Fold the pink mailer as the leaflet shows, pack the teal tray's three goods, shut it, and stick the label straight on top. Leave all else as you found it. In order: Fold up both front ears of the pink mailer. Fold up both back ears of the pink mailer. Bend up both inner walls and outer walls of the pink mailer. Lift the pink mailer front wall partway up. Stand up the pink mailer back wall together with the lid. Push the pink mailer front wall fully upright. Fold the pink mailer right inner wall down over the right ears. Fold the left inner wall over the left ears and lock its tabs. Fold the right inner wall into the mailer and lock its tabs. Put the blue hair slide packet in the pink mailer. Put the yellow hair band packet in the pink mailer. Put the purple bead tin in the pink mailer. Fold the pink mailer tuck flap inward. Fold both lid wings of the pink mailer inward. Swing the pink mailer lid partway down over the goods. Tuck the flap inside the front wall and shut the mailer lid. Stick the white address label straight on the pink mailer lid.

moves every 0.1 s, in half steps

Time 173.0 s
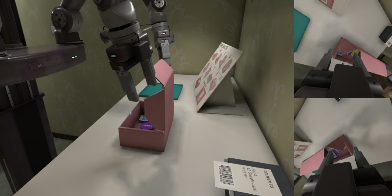C522 R499540358523596518436528429065e437434362 L518540429510596473515472405065e464434457

R530502497531554533503 L527502487492446544503
R530506501531552533500 L525506483492448544500
R528508505527548529500 L521508481492452540500
R516504505517530517500 L510506488495470524500
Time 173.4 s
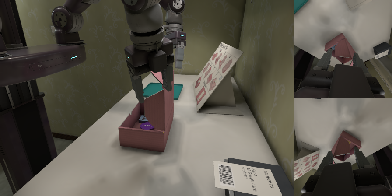C522 R505541358509594531410521462068e446444358 L524541425491595469555478419068e474444456

L500500496
hold
R494498502
hold
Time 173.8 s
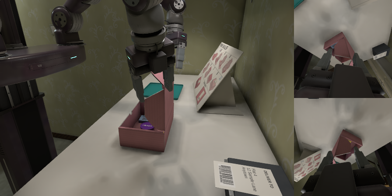C522 R505541358510594533409522464068e446445357 L523541425491594468556478420068e475445456

hold
R502500500 L502500498
R502500500
L498498500
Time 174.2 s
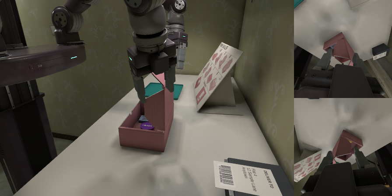C522 R506541358510594533409522464068e447446357 L524541425491594468556478420068e475445456

hold
hold
R508520504500496500497 L502522494500498500497
R520540509500494500492 L504542488500496500492
R519538521 L499540476500496500500
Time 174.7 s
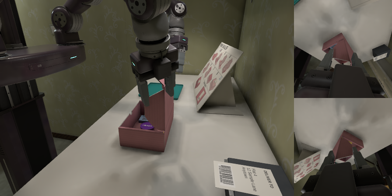C522 R507544359509594533410522463060e450450357 L524544424491594468557479421060e477448455

R511522532500498500496 L491522468500498500496
R499506536 L481508469
R493500536 L477500473
R497498532 L481498473
